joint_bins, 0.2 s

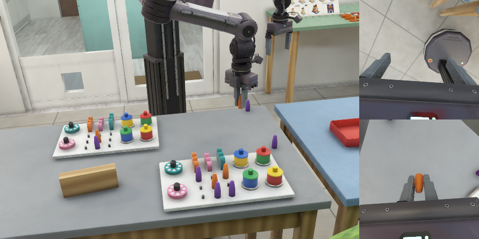R joints 78 16 -103 84 -72 -10 59, 457 -33 96, 0 0 -100, 99 15 0, 17. L joints -6 104 -21 135 -60 -8 130, 282 350 172, 0 0 -100, 0 -100 0, 110. Torso joints 815. Base. Camera 1337 -871 686, -74 48 -47, 57 82 -5

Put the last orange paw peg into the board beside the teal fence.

129 160 128 164 127 120 131 1 128 128 127 128 129 128 128 255 128 128 128 128
